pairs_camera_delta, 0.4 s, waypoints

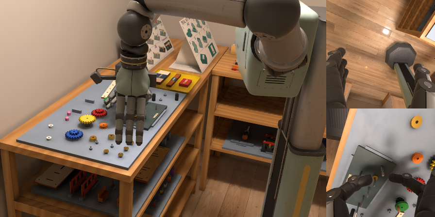R -116 -9 1643, -10 90 42, -97 1 -25, 28, tips 0 -24 129, 23 101 131, 0 22 131, -23 101 131. L -76 35 1027, -6 90 43, 1 -43 90, 126, tips 0 76 145, 23 -74 147, 0 -74 147, -23 -74 147. Base. Camera 806, 6 -90 -43

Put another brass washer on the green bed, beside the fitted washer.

R: position x=-11 y=+81 z=-108 rotation rx=+0.7 ry=-6.1 rz=-3.2 grip=-1 thumb thumb_x=+0 thumb_y=+0 thumb_z=+0 index index_x=+0 index_y=+3 index_z=-2 middle middle_x=+0 middle_y=+0 middle_z=+0 ring ring_x=+0 ring_y=+3 ring_z=-2 | L: position x=+0 y=+1 z=-1 | base forward=+0 left=+0 turn_left=+0.0
